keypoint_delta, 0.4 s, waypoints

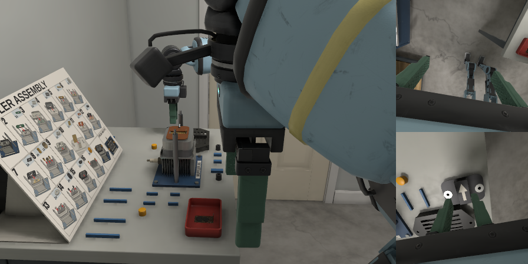R -84 410 1087, -1 100 0, 4 0 100, 33. L 43 190 288, 0 100 0, 1 0 100, 110. Base. Camera 471, 0 39 92, 100 0 0

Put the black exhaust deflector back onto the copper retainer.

R499534503499501501499501501 L500500500 B500500500
